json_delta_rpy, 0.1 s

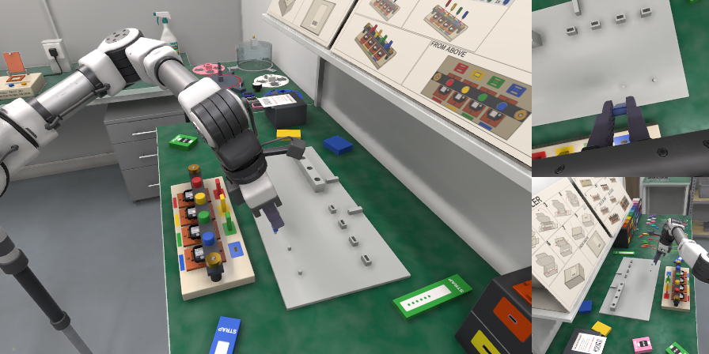R 738 -161 99, 35 -1 -94, -2 -100 1, 17. Base. Camera 601 -566 506, 23 77 -59, 95 -30 -2

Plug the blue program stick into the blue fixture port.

{"arm": {"position": {"x": -18.6, "y": 4.0, "z": -4.0}, "rotation": {"roll": 0.1, "pitch": 0.0, "yaw": 0.2}, "grip": 0.10}}
